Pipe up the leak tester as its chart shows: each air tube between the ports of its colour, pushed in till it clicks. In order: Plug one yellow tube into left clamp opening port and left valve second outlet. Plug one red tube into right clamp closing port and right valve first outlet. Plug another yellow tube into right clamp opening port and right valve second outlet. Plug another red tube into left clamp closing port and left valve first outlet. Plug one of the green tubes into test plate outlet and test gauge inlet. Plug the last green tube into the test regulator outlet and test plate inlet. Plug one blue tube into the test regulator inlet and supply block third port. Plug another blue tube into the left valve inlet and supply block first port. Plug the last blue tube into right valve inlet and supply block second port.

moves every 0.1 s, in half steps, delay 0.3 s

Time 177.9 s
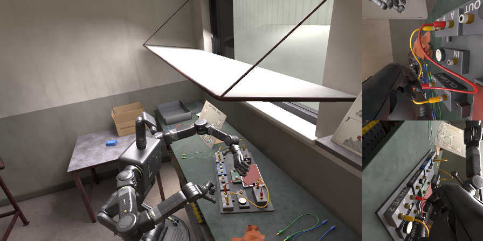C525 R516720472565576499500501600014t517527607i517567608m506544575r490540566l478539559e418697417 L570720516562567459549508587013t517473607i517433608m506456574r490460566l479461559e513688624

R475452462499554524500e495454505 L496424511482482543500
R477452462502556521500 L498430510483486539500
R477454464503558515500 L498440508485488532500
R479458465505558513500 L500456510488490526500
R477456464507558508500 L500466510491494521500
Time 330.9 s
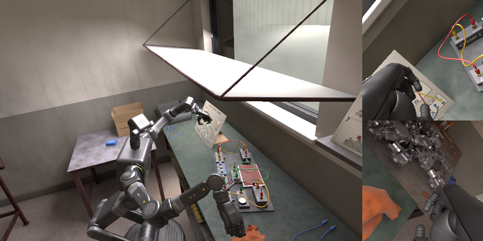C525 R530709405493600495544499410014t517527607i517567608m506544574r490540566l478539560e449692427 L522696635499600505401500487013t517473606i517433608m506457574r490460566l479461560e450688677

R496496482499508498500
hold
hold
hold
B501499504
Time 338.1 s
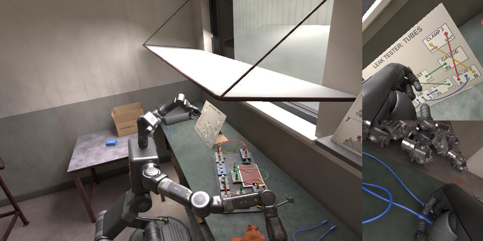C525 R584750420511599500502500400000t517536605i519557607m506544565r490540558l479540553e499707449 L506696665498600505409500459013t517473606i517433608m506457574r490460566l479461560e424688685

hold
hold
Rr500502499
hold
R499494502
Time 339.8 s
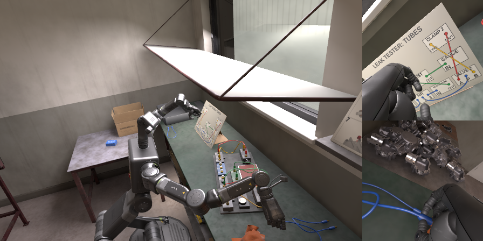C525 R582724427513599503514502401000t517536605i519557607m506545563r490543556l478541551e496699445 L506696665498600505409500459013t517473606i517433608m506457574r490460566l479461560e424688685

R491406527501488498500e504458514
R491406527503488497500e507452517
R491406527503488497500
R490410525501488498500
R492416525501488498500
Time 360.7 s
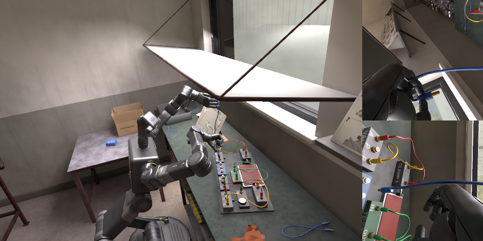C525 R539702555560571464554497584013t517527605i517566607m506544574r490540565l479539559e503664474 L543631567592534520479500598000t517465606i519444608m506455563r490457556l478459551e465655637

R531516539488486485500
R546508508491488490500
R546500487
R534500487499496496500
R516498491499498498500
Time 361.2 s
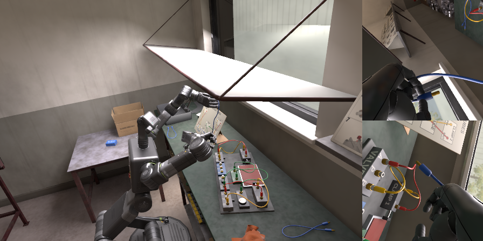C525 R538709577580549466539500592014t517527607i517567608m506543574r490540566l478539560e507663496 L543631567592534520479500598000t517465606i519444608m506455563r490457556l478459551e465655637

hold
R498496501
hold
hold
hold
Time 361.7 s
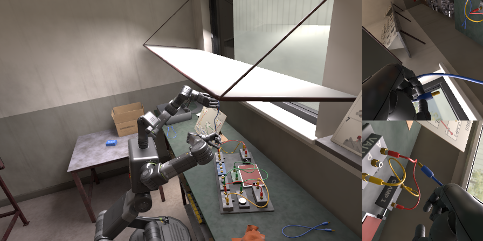C525 R544709575582547468536500593014t517527607i517567608m506543574r490540566l478539560e507665493 L543631567592534520479500598000t517465606i519444608m506455563r490457556l478459551e465655637

hold
hold
hold
hold
hold
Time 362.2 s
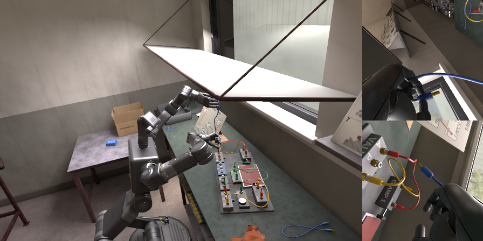C525 R544709575582547468536500593014t517527607i517567608m506543574r490540566l478539560e507665493 L543631567592534520479500598000t517465606i519444608m506455563r490457556l478459551e465655637

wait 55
R496496499
R487492497
R476488496
R459484494504500499500
R448484491e492484500
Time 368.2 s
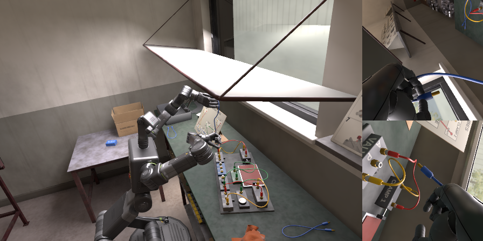C525 R543709575582547468536500593014t517527607i517567608m506543574r490540566l478539560e507664493 L543631567592534520479500598000t517465606i519444608m506455563r490457556l478459551e465655637

R446496485e492486502
R455508485496500501500e495490505
R464514489e497496511
R474510497
hold
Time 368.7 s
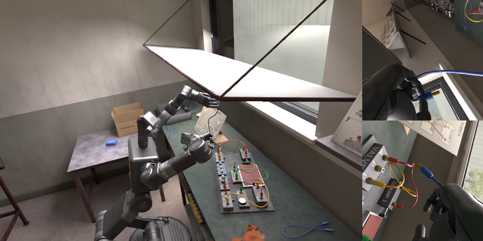C525 R534707573582547469536498593014t517527607i517567608m506543574r490540566l478539560e506662493 L543631567592534520479500598000t517465606i519444608m506455563r490457556l478459551e465655637

hold
R496498499
hold
hold
hold
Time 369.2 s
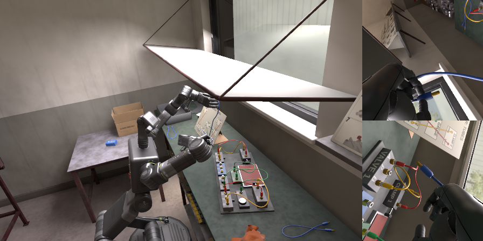C525 R530709572582547468536500593014t517527607i517567608m506543574r490540566l478539560e506661494 L543631567592534520479500598000t517465606i519444608m506455563r490457556l478459551e465655637

hold
hold
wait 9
R486500502500502506500
R471504502499504513500
R460516490499508521500
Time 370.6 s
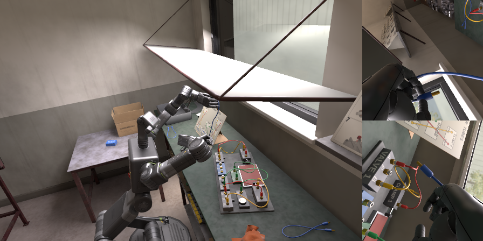C525 R529709572582547468536500593014t517527607i517567608m506543574r490540566l478539560e506661494 L543631567592534520479500598000t517465606i519444608m506455563r490457556l478459551e465655637

R460532474499510527500
R466552449502514537500
R471562439505518540500
R460548474512520536500e511526487
R445518525519520526500e506508538
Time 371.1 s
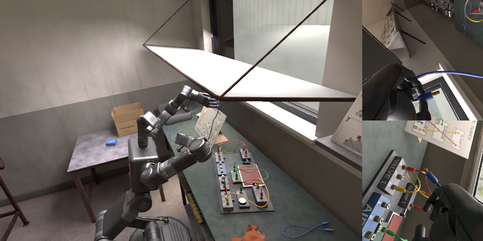C525 R522714569572559464541507591014t517527607i517567608m506543574r490540566l478539560e506662495 L543631567592534520479500598000t517465606i519444608m506455563r490457556l478459551e465655637

R446478575528516505500e498488577
R460450596534510489500e489476582
R478434595535506478500
R492432579533502475500
R505440559527500476500
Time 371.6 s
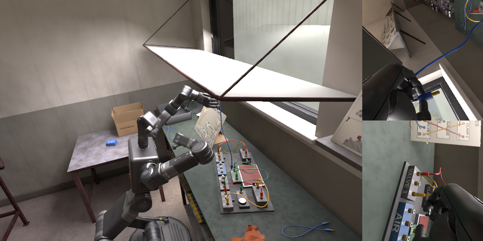C525 R510719574554578468553498585014t517527607i517567608m506543574r490540566l478539560e507664501 L543631567592534520479500598000t517465606i519444608m506455563r490457556l478459551e465655637

R510448545522498482500
R510462530515498488500
R508472521510498491500
R505484509
hold
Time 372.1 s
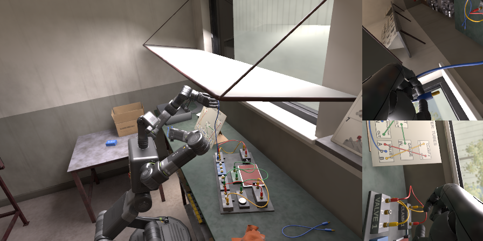C525 R511705590567573484551471581014t517527607i517567608m506543574r490540566l478539560e504660510 L543631567592534520479500598000t517465606i519444608m506455563r490457556l478459551e465655637

hold
hold
hold
hold
R498500499
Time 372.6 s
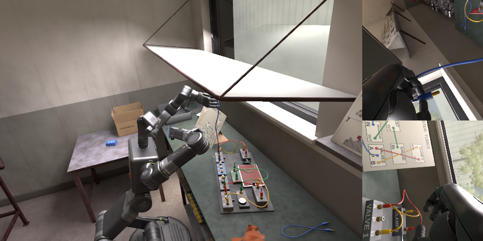C525 R512703591568572486550469581014t517527607i517567608m506543574r490540566l478539560e504660510 L543631567592534520479500598000t517465606i519444608m506455563r490457556l478459551e465655637

hold
hold
hold
hold
hold
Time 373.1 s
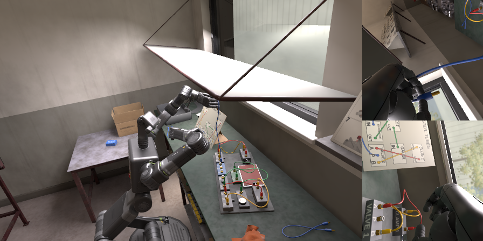C525 R512704591568572486550469581014t517527607i517567608m506543574r490540566l478539560e504660510 L543631567592534520479500598000t517465606i519444608m506455563r490457556l478459551e465655637

hold
hold
hold
hold
hold
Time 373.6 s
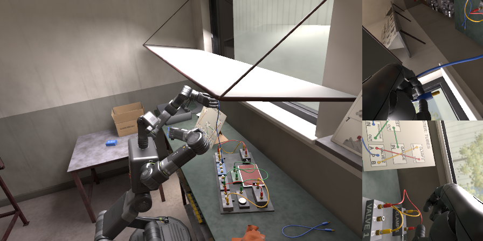C525 R512704591568572486550469581014t517527607i517567608m506543574r490540566l478539560e504660510 L543631567592534520479500598000t517465606i519444608m506455563r490457556l478459551e465655637

hold
hold
hold
hold
hold
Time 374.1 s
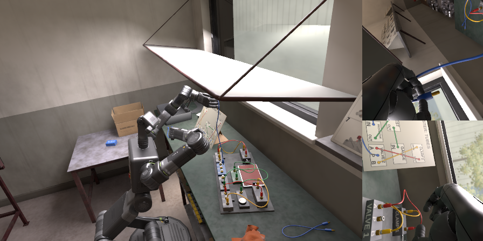C525 R512704591568572486550469581014t517527607i517567608m506543574r490540566l478539560e504660510 L543631567592534520479500598000t517465606i519444608m506455563r490457556l478459551e465655637

hold
hold
hold
hold
hold
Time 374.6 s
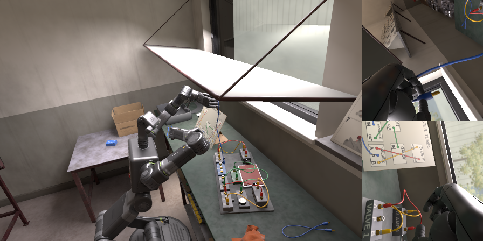C525 R512704591568572486550469581014t517527607i517567608m506543574r490540566l478539560e504660510 L543631567592534520479500598000t517465606i519444608m506455563r490457556l478459551e465655637

hold
hold
hold
hold
hold
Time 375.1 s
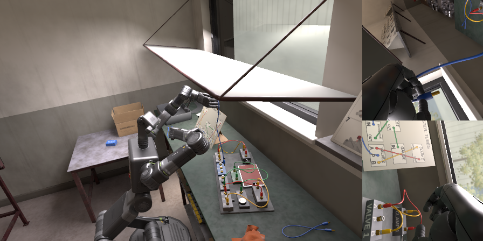C525 R512704591568572486550469581014t517527607i517567608m506543574r490540566l478539560e504660510 L543631567592534520479500598000t517465606i519444608m506455563r490457556l478459551e465655637

hold
hold
hold
hold
hold
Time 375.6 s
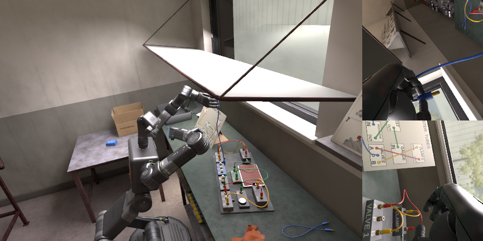C525 R512704591568572486550469581014t517527607i517567608m506543574r490540566l478539560e504660510 L543631567592534520479500598000t517465606i519444608m506455563r490457556l478459551e465655637

hold
R501496498
R509494495
R530498488501504502500
R554506479499508504500e510508466
R578512468496512509500
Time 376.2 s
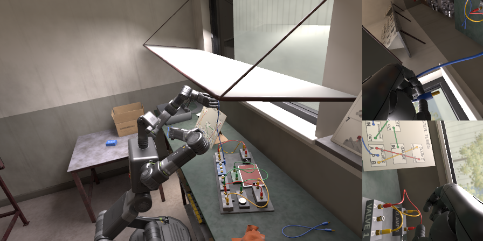C525 R512704591568572486550469581014t517527607i517567608m506543574r490540566l478539560e504660510 L543631567592534520479500598000t517465606i519444608m506455563r490457556l478459551e465655637

R593514462495516514500
R603518458493518514500
R610518456489520513500
R611512458484520510500e507514486
R603502460476520504500
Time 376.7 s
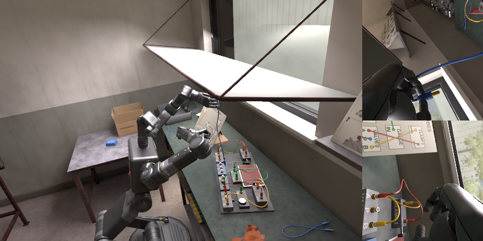C525 R530706584561576478559475576014t517527607i517567608m506543574r490540566l478539560e508665500 L543631567592534520479500598000t517465606i519444608m506455563r490457556l478459551e465655637

R558476468466518497500
R503460472460516488500
R455474456457514480500
R436510430459512480500e483470507
R437534422468508482500
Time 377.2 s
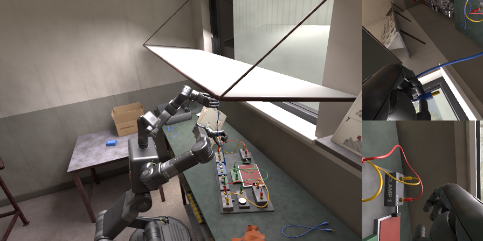C525 R551706574552572454572492569014t517527607i517567608m506543574r490540566l478539560e507664502 L544631567592534520479500598000t517465606i519444608m506455563r490457556l478459551e465655637

R449538425478506487500e490482486
R458534437488504493500e488480487
R466528449e491484482
R476520463e497496482
R483514474
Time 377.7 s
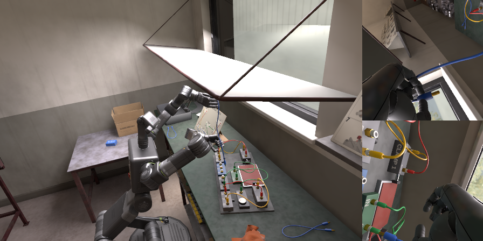C525 R539710557556548433577500564014t517527607i517567608m506543574r490540566l478539560e504657500 L543631567592534520479500598000t517465606i519444608m506455563r490457556l478459551e465655637

R490506486
hold
hold
hold
hold
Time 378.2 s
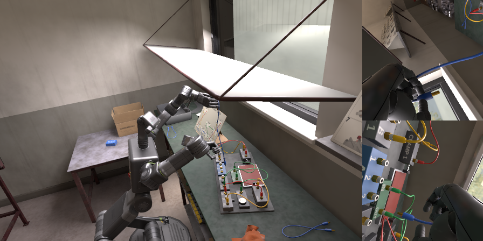C525 R534714549556547432577500564014t517527607i517567608m506543574r490540566l478539560e503657497 L543631567592534520479500598000t517465606i519444608m506455563r490457556l478459551e465655637

hold
hold
hold
R508510498497500495500
R521524492491500490500
R532534481488500485500
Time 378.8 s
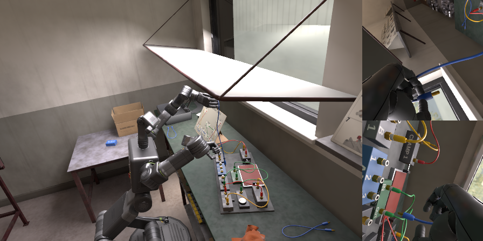C525 R534714550556548432577500563014t517527607i517567608m506543574r490540566l478539560e503657497 L543631567592534520479500598000t517465606i519444608m506455563r490457556l478459551e465655637

R538530471487500483500
R536520465
R532510466497500495500e502504477
R523502471
R517498477t500503500i500497500
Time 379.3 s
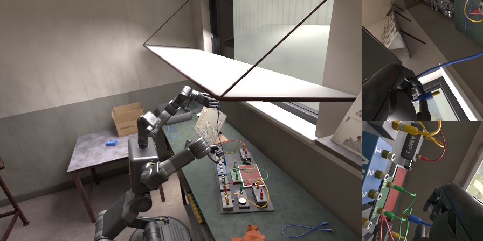C525 R541720545560536428577497563014t517527607i517567608m506543574r490540566l478539560e506661498 L543631567592534520479500598000t517465606i519444608m506455563r490457556l478459551e465655637

R510498485t501505500i501495500
R506496492i501495500
R503496497t500503500i501495500
R499496498i501495500
R499498498t499501500i500495500
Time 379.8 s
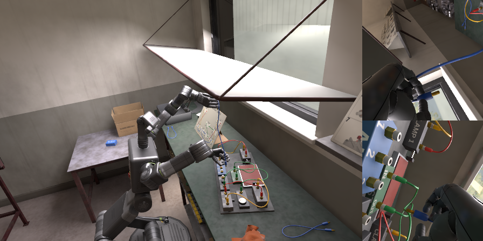C525 R547721540560535428577497563009t518530607i518564608m506543574r490540566l478539560e505661493 L543631567592534520479500598000t517465606i519444608m506455563r490457556l478459551e465655637

R499498498t500502500i500495500
R499498498t500503500i500495500
R499498498t501504498i501496498
R499498498t502513493i503488492m500500498r500501498l501500498
Rt503521487i505481486m500500497r500500497
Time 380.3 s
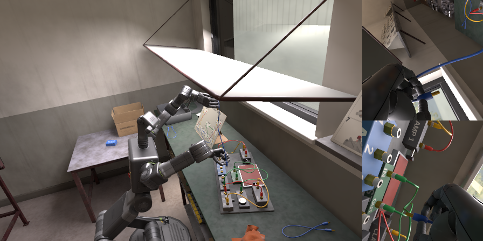C525 R547720539560535428577497563003t517533607i518557609m506543574r490540566l478539560e505661492 L543631567592534520479500598000t517465606i519444608m506455563r490457556l478459551e465655637

Rt503522486i505480485m500500497r500500497l501500497
Rm500500497r500500497
Ri505479485m500500497r500500497l501500498
Rt502518489i504482488m500500497r500500497l500500498
Rt501513492i503486491m500500497r500500497l500500498
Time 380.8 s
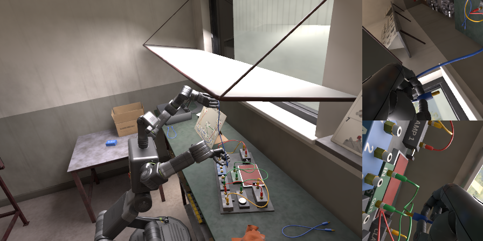C525 R548721539560535428577497563000t518535606i518556608m507543571r490540563l479539557e505661492 L543631567592534520479500598000t517465606i519444608m506455563r490457556l478459551e465655637

R494494502499500502500t500510494i502489493m500500497l500500498
R485490506494500508500m500500497r500501497l500501498
R476486513490498517500m500500497l500501498
R468480519486496525500
R461476523484494531500t501510495i502489494m500501498r499501499l500501499
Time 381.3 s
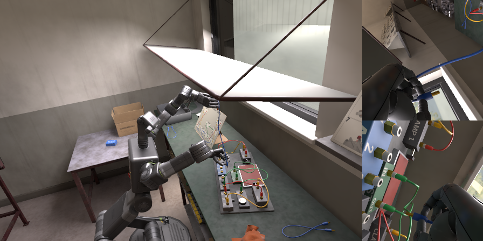C525 R547720539560535428577498563000t518534606i518556608m507544566r491540559l479539554e505660492 L543631567592534520479500598000t517465606i519444608m506455563r490457556l478459551e465655637

R455472525481490538500e483474507
R453472527481486545500e483474498
R452470528483480550500t501512494i502488493r500502499l500501499e485478492
R451468526487474551500t502514492i503486491
R456468522493470550500t502517490i502484489
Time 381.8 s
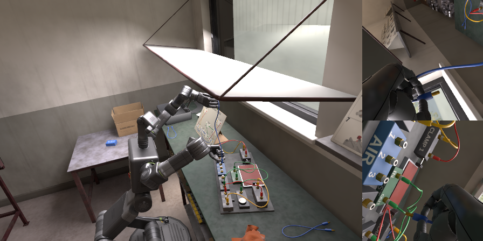C525 R538716544554540426571526566001t518534606i518556608m507545563r490542556l478541552e502655493 L543631567592534520479500598000t517465606i519444608m506455563r490457556l478459551e465655637

R465472518498466548500t503519489i500482488 L496506501501502502500
R484478510504462545500t503521487i504480486 L495520503503504503500
R503488497510458539500t503522486i505479484 L491540506506508507500
R521498484517456533500 L486558510511512511500
R528506474524456527500 L483576513515518517500
